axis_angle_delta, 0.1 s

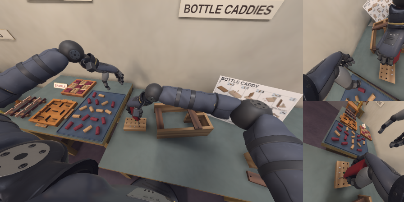R 405 222 192, 0 0 -100, 16 99 0, 36, tips 15 21 124, 21 73 125, 3 71 125, -13 69 121, -27 68 109. L 468 360 312, 0 0 -100, -88 48 0, 58, tips 15 -10 124, 21 -84 126, 4 -83 126, -13 -84 122, -28 -86 109. Base. Head 20 47. Camera 125 27 652, 64 23 -73, 34 -94 0

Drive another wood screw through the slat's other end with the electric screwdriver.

right position: 0.0 -0.1 0.4; rotation: -0.75 0.37 -0.55 0.1; gripper: 2.1; thumb: 0.2 3.5 -1.2; index: -0.1 -2.1 -0.6; middle: 0.0 -1.0 -0.3; ring: 0.1 -0.5 -0.1; little: 0.0 0.0 0.0
left position: 0.0 0.0 0.0; gripper: 5.9; thumb: 0.0 0.1 0.0; index: 0.0 0.0 0.0; middle: 0.0 0.0 0.0; ring: 0.0 0.0 0.0; little: 0.0 0.0 0.0
base: 0.0 0.0 0.0
